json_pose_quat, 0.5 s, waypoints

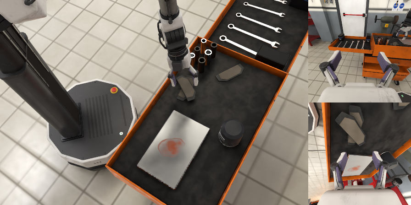R 523 -285 887, 9 -33 -94, 91 -35 21, 70. L 463 329 996, 78 -63 -7, -63 -78 -2, 96. Camera 384 -814 1774, 1 47 -88, 97 -21 -10
{"right": {"position": [0.523, -0.285, 0.887], "rotation": [0.164, 0.819, 0.547, -0.054], "gripper": 0.070}, "left": {"position": [0.463, 0.329, 0.996], "rotation": [0.221, 0.688, -0.249, 0.645], "gripper": 0.096}}

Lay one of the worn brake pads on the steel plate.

{"right": {"position": [0.539, -0.262, 0.849], "rotation": [0.130, 0.634, 0.754, -0.113]}, "left": {"rotation": [0.220, 0.688, -0.250, 0.645]}}
